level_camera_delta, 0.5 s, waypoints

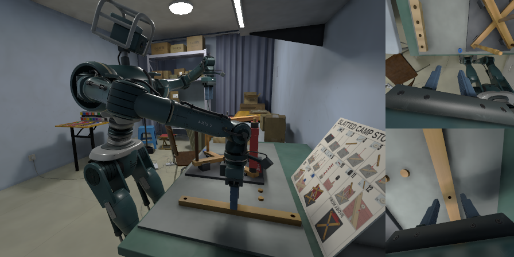R 118 323 511, -2 100 0, -30 0 -95, 50. L 99 38 1151, 0 100 0, -53 0 -85, 41. Base. Camera 375, -1 19 98, 100 3 0

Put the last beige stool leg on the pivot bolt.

R500526500500501500500 L499500500 B500500500
